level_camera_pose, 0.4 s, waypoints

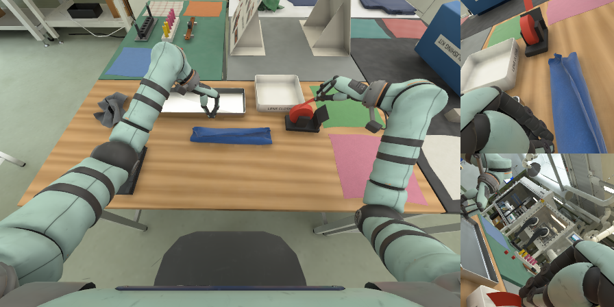R 262 353 403, -40 82 41, -63 -57 53, 0, tips 11 37 105, 19 40 105, 2 40 106. L -65 438 416, 0 95 -31, -90 -13 -41, 0, tips 13 -35 104, 18 -43 105, 4 -41 105. Base. Head 0 52. Camera 1348, 0 86 51, 100 0 0
R565588351460582541437443553000t500500500i500500500m500500500 L484609354500595469410487459000t500500500i500500500m500500500 B500500500 E500500

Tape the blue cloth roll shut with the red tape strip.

R554588348468584544451446568000t503523490i497488494m503491495 L484610354t501497499i500502499m500501500
